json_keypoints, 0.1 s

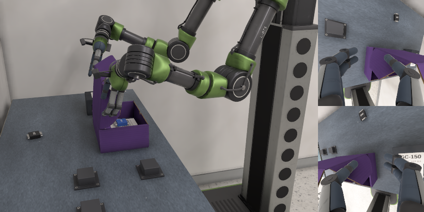R 639 -202 209, 33 38 -86, -2 -91 -41, 61, tips 0 -40 145, 12 38 147, -12 38 147. L 639 194 210, 33 -38 -86, 2 -91 41, 61, tips 0 40 146, 12 -38 146, -12 -38 146. Base. Camera 758 1224 594, -25 -90 -36, -96 27 0
{"right": {"points": [598.9, -247.6, 312.9, 639.8, -165.7, 225.5, 637.9, -239.3, 192.8], "thumb": [0.0, -39.9, 145.1], "index": [11.5, 37.9, 147.1], "middle": [-11.5, 37.6, 146.6]}, "left": {"points": [599.0, 239.3, 313.6, 639.7, 157.0, 226.4, 637.8, 231.0, 193.3], "thumb": [0.0, 40.1, 145.9], "index": [11.5, -38.5, 146.4], "middle": [-11.5, -37.6, 146.4]}, "base": [0.0, 0.0, 0.000]}

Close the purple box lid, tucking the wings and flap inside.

{"right": {"points": [635.9, -230.9, 321.5, 661.5, -148.0, 229.5, 635.8, -216.0, 195.9], "thumb": [0.0, -39.5, 145.1], "index": [11.5, 38.2, 147.1], "middle": [-11.5, 37.9, 146.6]}, "left": {"points": [636.1, 222.8, 322.1, 661.2, 139.7, 230.0, 635.1, 208.2, 196.3], "thumb": [0.0, 40.4, 145.9], "index": [11.5, -37.9, 146.4], "middle": [-11.5, -37.1, 146.5]}}
